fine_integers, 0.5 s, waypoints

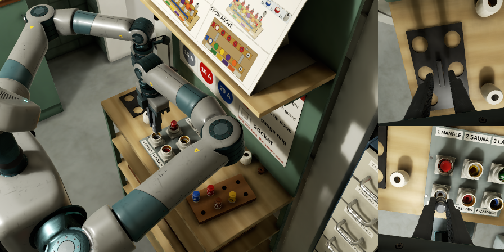R 500 119 96, 0 0 -100, -5 -100 0, 20. L 598 323 55, 1 0 -100, -6 -100 0, 30. Base. Camera 54 -696 1202, 37 52 -77, 81 -59 -1
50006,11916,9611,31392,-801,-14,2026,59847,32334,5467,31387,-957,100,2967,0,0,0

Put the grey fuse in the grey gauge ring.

49975,12079,6934,31400,-794,8,26,59846,32384,5449,31390,-955,98,2967,13,16,5
